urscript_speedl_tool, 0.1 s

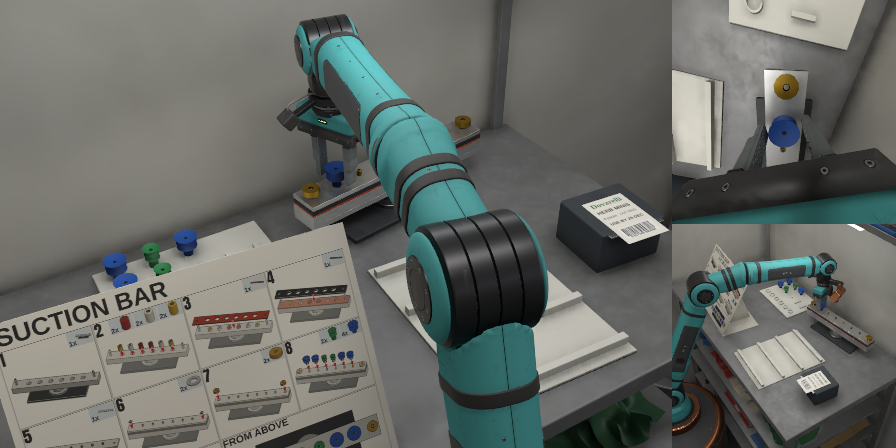R -33 732 1157, 1 100 1, -80 0 60, 47. Base. Camera 849, -3 59 81, 100 4 0

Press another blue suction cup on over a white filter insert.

speedl(in_tool([0.017, 0.009, -0.139, 0.00, 0.00, 0.00]), a=5)
rq_move(146)
set_base([0.000, 0.000, 0.00])
